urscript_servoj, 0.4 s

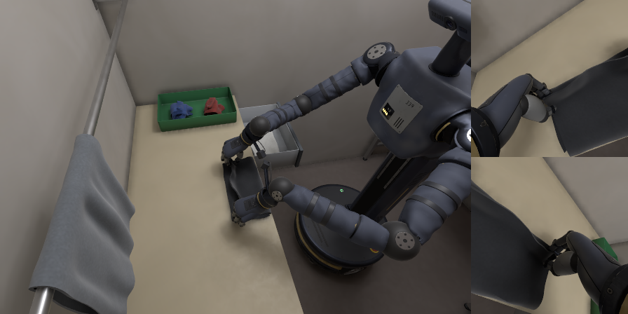R joints 49 10 -42 76 12 -85 32, 659 -105 840, -6 -15 -99, 100 0 -6, 5, tips 16 41 124, 22 62 126, 4 60 125, -13 59 122, -29 64 110. L joints 62 30 -68 79 47 -62 51, 663 126 839, -7 -17 -98, -100 0 7, 7, tips 15 -36 123, 21 -59 126, 4 -57 124, -13 -61 122, -28 -61 110. Torso joints 664. Base. Camera 779 529 1636, -13 -63 -76, -98 20 0
servoj([0.8474, 0.1703, -0.7267, 1.3256, 0.2025, -1.4912, 0.5637]) # right
rq_move(241) # right
set_thumb([0.016, 0.041, 0.124]) # right
set_index([0.022, 0.062, 0.126]) # right
set_middle([0.004, 0.060, 0.125]) # right
set_ring([-0.013, 0.059, 0.122]) # right
set_little([-0.029, 0.064, 0.110]) # right
servoj([1.0843, 0.5255, -1.1856, 1.3708, 0.8236, -1.0872, 0.8954]) # left
rq_move(237) # left
set_thumb([0.015, -0.036, 0.123]) # left
set_index([0.021, -0.059, 0.126]) # left
set_middle([0.004, -0.057, 0.124]) # left
set_ring([-0.013, -0.061, 0.122]) # left
set_little([-0.028, -0.061, 0.110]) # left
set_torso([0.664])
set_base([0.000, 0.000, 0.0000])

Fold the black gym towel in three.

servoj([0.8495, 0.1705, -0.7255, 1.3284, 0.2039, -1.4963, 0.5627]) # right
rq_move(184) # right
set_thumb([0.015, 0.027, 0.124]) # right
set_index([0.021, 0.067, 0.125]) # right
set_middle([0.005, 0.070, 0.126]) # right
set_ring([-0.013, 0.066, 0.121]) # right
set_little([-0.028, 0.069, 0.109]) # right
servoj([1.0880, 0.5262, -1.1834, 1.3727, 0.8274, -1.0921, 0.8934]) # left
rq_move(192) # left
set_thumb([0.015, -0.028, 0.124]) # left
set_index([0.021, -0.066, 0.125]) # left
set_middle([0.004, -0.067, 0.126]) # left
set_ring([-0.012, -0.067, 0.121]) # left
set_little([-0.027, -0.068, 0.109]) # left
set_base([0.000, 0.000, -0.0006])
